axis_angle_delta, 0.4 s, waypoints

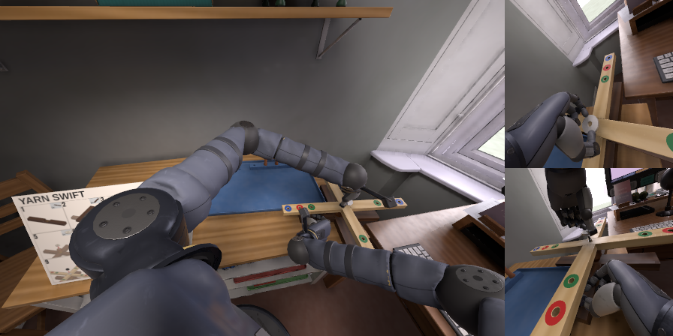R 522 147 34, 55 58 -60, 74 -68 1, 1, tips 19 34 124, 17 56 124, 6 44 73, -10 41 65, -21 39 58. L 616 79 114, 0 0 -100, -100 5 0, 17, tips 17 -24 107, 17 -67 108, 6 -44 65, -10 -42 57, -22 -41 52. Base. Head 46 44. Camera 104 58 638, 50 52 -69, 72 -69 0

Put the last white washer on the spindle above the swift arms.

right position: -0.2 0.0 -1.2; rotation: -0.36 0.92 0.13 1.4; gripper: 0.6; thumb: -0.3 -0.2 0.1; index: -0.2 0.5 0.2; middle: 0.0 0.0 0.0; ring: 0.0 0.0 0.0; little: 0.1 0.0 0.0
left position: 0.3 0.1 -0.8; rotation: -0.57 0.82 0.02 0.1; gripper: 0.2; thumb: 0.0 -0.2 -0.2; index: 0.1 0.5 -0.2; middle: 0.0 0.0 0.0; ring: 0.0 0.0 0.0; little: 0.0 0.0 0.0
base: 0.0 0.0 0.0
